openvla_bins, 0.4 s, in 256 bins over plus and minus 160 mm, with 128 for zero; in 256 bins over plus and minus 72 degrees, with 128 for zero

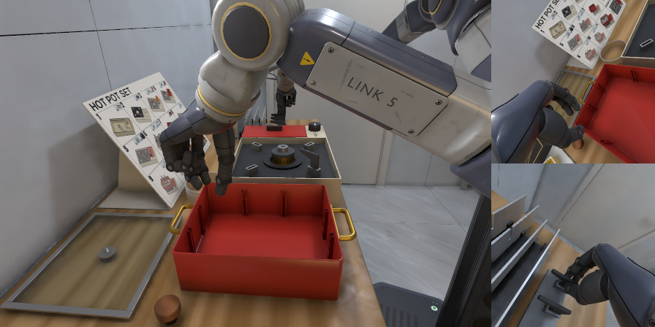R 145 -196 1176, 5 90 44, 13 -44 89, 0, tips 15 39 124, 24 53 126, 6 54 125, -10 40 61, -21 39 55. L -51 28 426, 5 90 43, 75 25 -62, 24, tips 15 -27 124, 24 -66 125, 7 -66 125, -10 -40 66, -21 -39 60. Base. Camera 399, -5 -90 -43

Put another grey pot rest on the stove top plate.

126 103 116 128 128 128 0 128 128 128 128 128 128 128 128 128 128 128 126 128 128 126 128 128 128 128 128 128 65 128 128 128 128 128 128 128 128 128 128 128 128 128 128 128 128 128 128
